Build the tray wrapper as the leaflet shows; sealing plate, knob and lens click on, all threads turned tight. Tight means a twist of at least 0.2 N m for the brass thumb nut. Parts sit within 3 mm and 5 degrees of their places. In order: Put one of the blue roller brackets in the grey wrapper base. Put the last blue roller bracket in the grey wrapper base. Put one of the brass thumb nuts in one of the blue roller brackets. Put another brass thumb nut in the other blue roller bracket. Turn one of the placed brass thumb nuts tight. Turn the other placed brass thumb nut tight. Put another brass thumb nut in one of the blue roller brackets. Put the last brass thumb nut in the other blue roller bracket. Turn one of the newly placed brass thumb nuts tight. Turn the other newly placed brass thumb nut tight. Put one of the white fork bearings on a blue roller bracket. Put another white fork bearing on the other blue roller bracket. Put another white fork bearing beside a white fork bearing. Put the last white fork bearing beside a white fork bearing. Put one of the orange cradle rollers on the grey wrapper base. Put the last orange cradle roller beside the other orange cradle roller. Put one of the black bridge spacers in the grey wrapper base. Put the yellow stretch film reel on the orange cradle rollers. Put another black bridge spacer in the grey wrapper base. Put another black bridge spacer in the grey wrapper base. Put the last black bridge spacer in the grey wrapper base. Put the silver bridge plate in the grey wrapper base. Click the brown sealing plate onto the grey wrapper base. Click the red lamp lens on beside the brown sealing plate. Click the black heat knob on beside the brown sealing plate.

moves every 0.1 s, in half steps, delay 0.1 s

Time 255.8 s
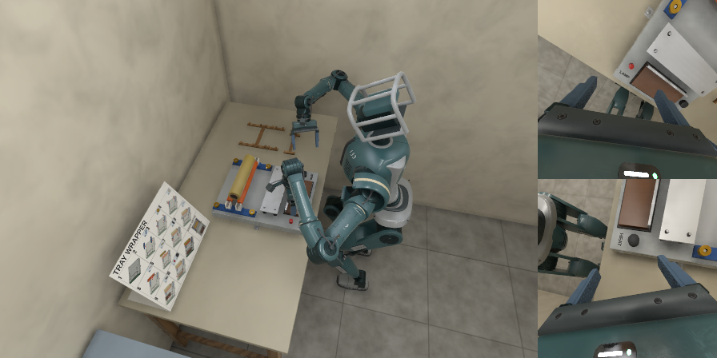C551 R530793537506589454401500488100e576757618 L509779441500600500488500599101e532754377

R511468606540500504500
R511472608540500504500
R511478608540500504500
R512486602538500505500e536484509
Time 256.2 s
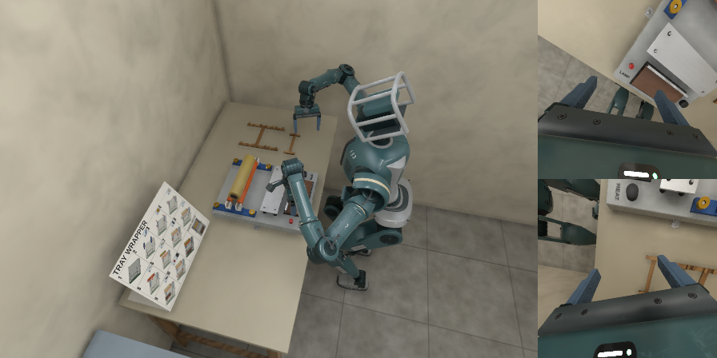C551 R532787560502598481401500488100e584753620 L509779441500600500488500599101e532754377

R510492594533500504500e536488509
R507498568525500501500
R504502542515500501500
R502504520
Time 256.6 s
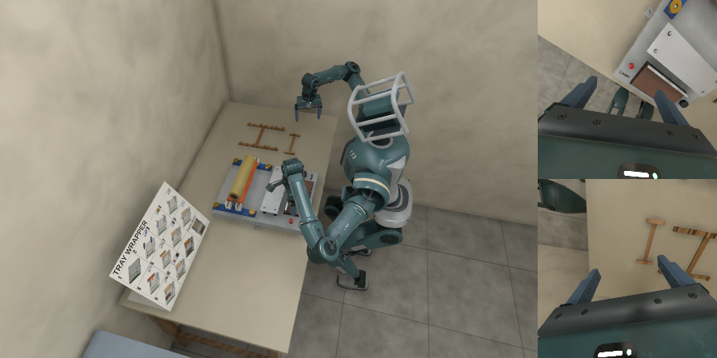C551 R534786575500600499401500488100e590752622 L508779441500600500488500599101e532754377

hold
R500502500502500500500
hold
hold
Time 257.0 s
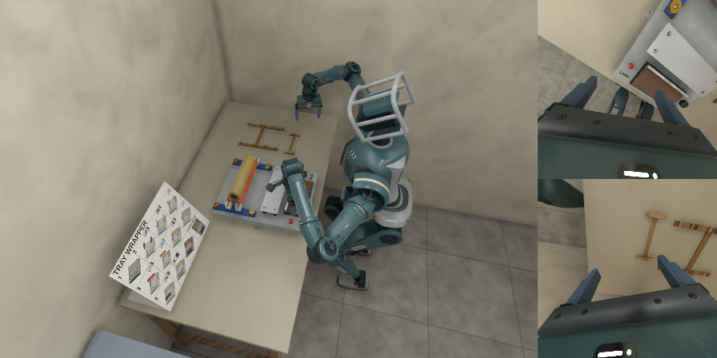C551 R534786576500600500401500488100e590752622 L509779441500600500488500599101e532754377

hold
hold
hold
hold
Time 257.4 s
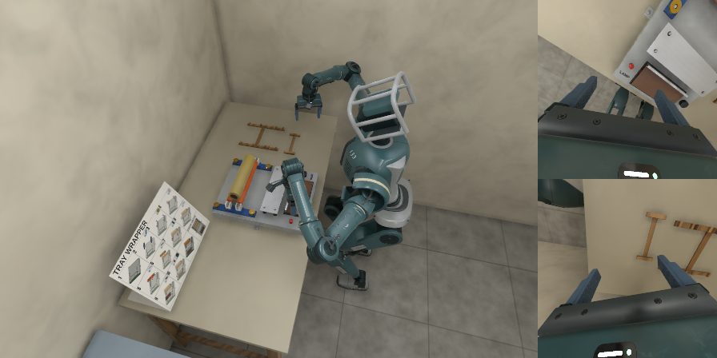C551 R534786576500600500401500488100e590752622 L509779441500600500488500599101e532754377

hold
hold
hold
hold
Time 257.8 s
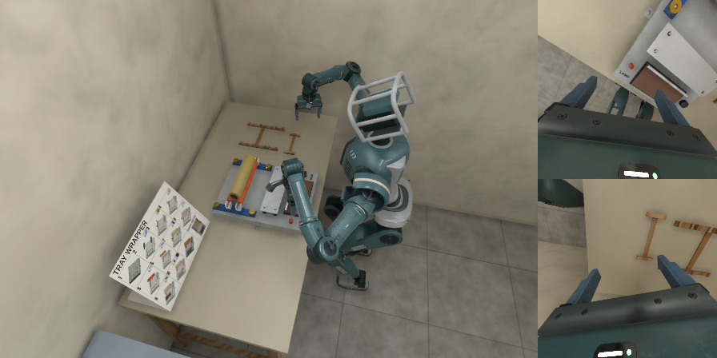C551 R534786576500600500401500488100e590752622 L509779441500600500488500599101e532754377

done
